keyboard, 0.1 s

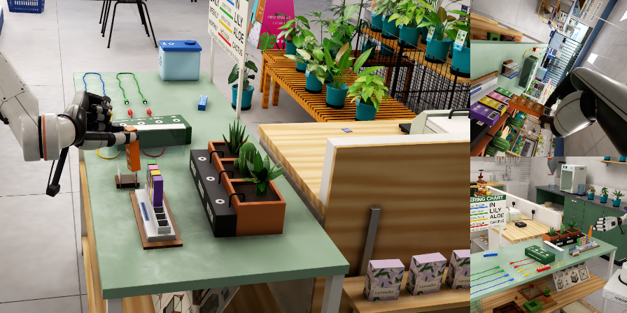R -207 556 1311, 78 26 57, -59 -1 81, 8, tips 21 46 177, 22 87 178, 10 64 89, -14 61 80, -31 59 72. Base. Camera 773, 3 41 91, 100 -7 0

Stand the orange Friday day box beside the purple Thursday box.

> d5 f3 s18 i2 e3 l1 x8
